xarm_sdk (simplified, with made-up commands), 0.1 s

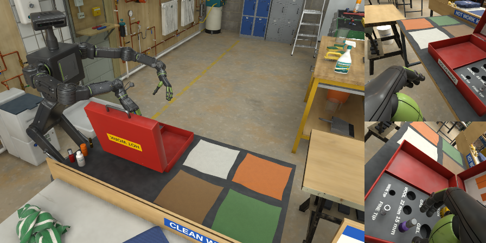R 576 -88 124, 3 -1 -100, 93 -36 3, 44, tips 15 18 125, 24 77 126, 6 77 126, -10 41 66, -22 40 59. L 642 189 148, -19 -58 -79, -96 29 2, 96, tips 15 12 123, 21 -106 124, 4 -106 125, -13 -107 122, -28 -104 102. Base. Camera 1242 -1270 996, -24 79 -56, 95 30 1
right.set_servo_cartesian([576.4, -88.5, 124.5, 178.4, -0.1, 69.2])
right.set_gripper_position(391)
right.move_thumb(14.8, 17.7, 124.5)
right.move_index(24.2, 77.0, 125.5)
right.move_middle(6.4, 76.8, 125.6)
right.move_ring(-10.2, 40.6, 65.8)
right.move_little(-21.9, 39.6, 59.0)
left.set_servo_cartesian([642.0, 189.2, 148.4, 178.8, -37.8, -106.1])
left.set_gripper_position(850)
left.move_thumb(15.0, 12.0, 123.1)
left.move_index(21.1, -105.7, 124.2)
left.move_middle(4.0, -106.2, 125.3)
left.move_ring(-12.5, -106.9, 121.5)
left.move_little(-28.1, -104.4, 102.2)
base.move(0.0, 0.0, 0.0)

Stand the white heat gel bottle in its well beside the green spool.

right.set_servo_cartesian([560.8, -102.3, 129.4, 179.1, -0.3, 68.2])
right.set_gripper_position(456)
right.move_thumb(14.9, 13.7, 124.4)
right.move_index(24.1, 80.2, 125.3)
right.move_middle(6.4, 80.1, 125.4)
right.move_ring(-10.3, 40.6, 66.0)
right.move_little(-21.7, 39.6, 59.1)
left.set_servo_cartesian([641.6, 188.9, 148.8, 178.8, -37.7, -106.1])
base.move(0.1, 0.1, 0.0)
